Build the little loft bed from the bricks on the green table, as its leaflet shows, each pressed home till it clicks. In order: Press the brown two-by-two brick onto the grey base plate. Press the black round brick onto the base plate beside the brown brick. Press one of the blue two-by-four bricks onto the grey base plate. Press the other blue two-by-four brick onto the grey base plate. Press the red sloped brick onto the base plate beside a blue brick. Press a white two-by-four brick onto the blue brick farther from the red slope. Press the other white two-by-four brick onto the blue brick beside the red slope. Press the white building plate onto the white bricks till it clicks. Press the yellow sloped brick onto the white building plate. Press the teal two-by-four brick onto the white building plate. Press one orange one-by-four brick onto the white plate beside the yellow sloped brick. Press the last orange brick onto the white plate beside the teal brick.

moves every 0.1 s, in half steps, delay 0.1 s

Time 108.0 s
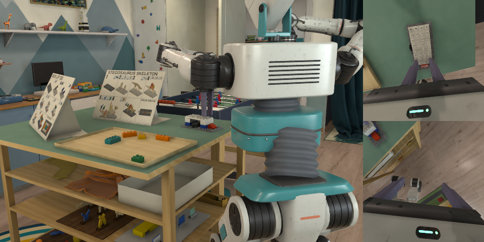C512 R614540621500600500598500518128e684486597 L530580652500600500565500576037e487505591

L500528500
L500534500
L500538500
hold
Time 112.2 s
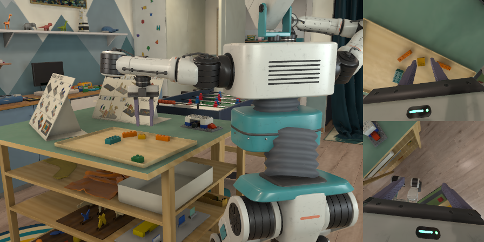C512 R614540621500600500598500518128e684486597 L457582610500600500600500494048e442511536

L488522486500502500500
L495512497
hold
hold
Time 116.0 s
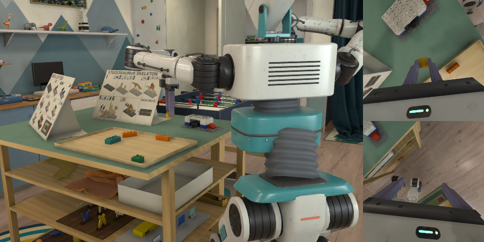C512 R614540621500600500598500518128e684487597 L489574641500600500521500402030e460506571

L558492558502570500500
L558494558500568500500
L557494556500568500500e567496552
L557496556502568500500
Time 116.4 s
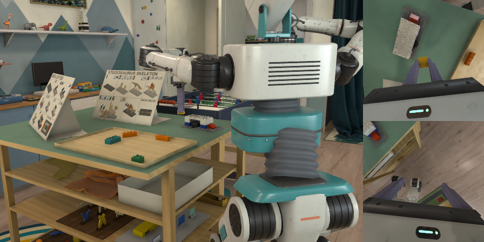C512 R614540621500600500598500518128e684487597 L502573653500600499469499405030e474506584

L555498556502564500500
L550508551502550500500
L545514544502534502500
L529518528502518502500
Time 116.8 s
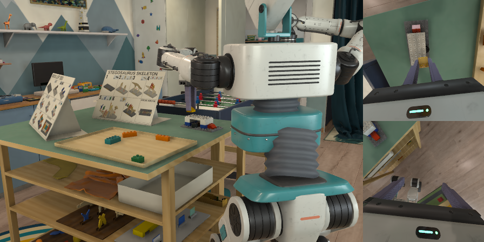C512 R614540621500600500598500518128e684487597 L513574664500600500436500423030e490508592

L512518514
hold
L500504500500500500500
hold
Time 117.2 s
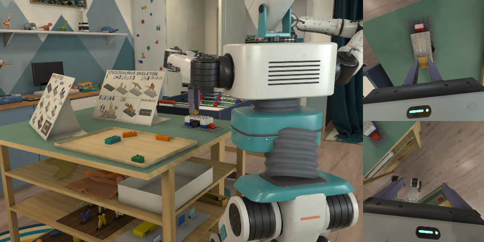C512 R614540621500600500598500518128e684487597 L515577665500600500434500425030e493510593

hold
L498508500
L498514500
L498514500
L500512500
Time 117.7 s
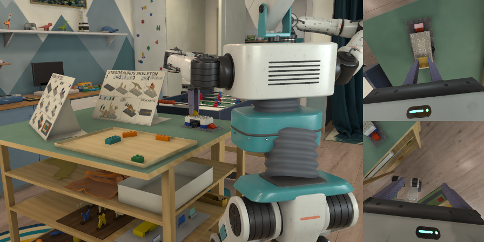C512 R614540621500600500598500518128e684487597 L515579665500600500434500425030e493511593

hold
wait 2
L498502500
L498498498500498500500
hold
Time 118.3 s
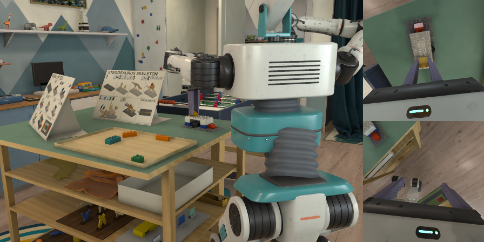C512 R614540621500600500598500518128e684487597 L515579665500600500434500425030e493511593

L500500500
L500504502
L500508500
L500512500
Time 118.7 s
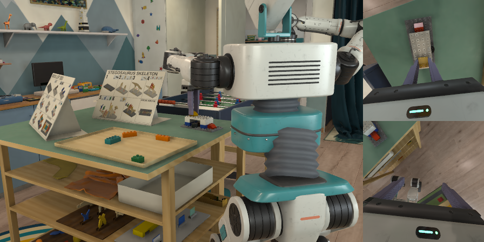C512 R614540621500600500598500518128e684487597 L514579665500600500435500424030e493511593

L500520500
L500532500
L500538500
L500540500
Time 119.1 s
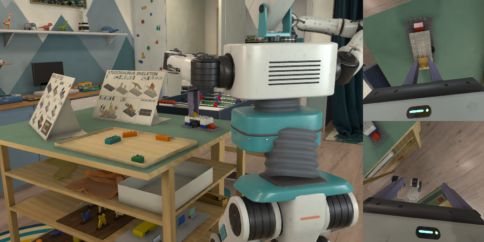C512 R614540621500600500598500518128e684487597 L514580665500600500435500424030e493512594

hold
hold
hold
L500520500
L500504500500500500512
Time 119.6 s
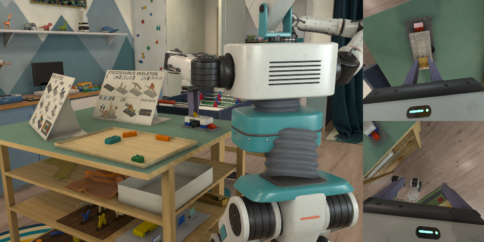C512 R614540621500600500598500518128e684487597 L514580665500600500435500424030e493512593

L500500500
hold
hold
hold
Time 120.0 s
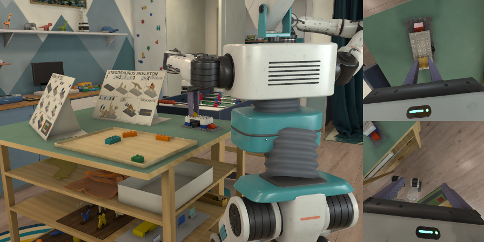C512 R614540621500600500598500518128e684487597 L514580665500600500435500424042e492512593

hold
hold
hold
L500486500
L498468498500500500506
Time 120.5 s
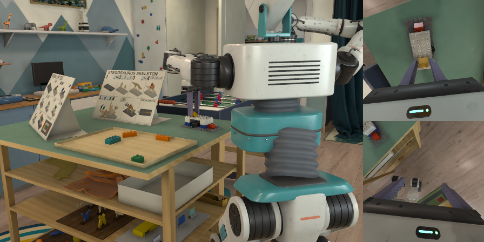C512 R614540621500600500598500518128e684487597 L514579665500600500435500424042e492511593

L481454485500494500500
L461452468498486500500
L435470449500472498500
L421492435500458498500
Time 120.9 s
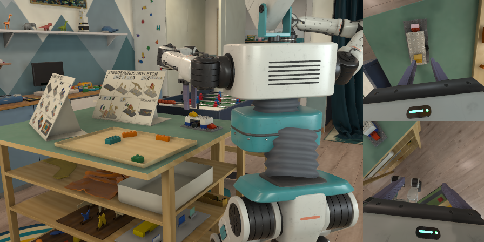C512 R614540621500600500598500518128e684487597 L506570659500600500444500417048e481506588

L412506429498450500500
L412510429498446500500
L412512429498446500500e424498429
L412512429498446498500e432500426
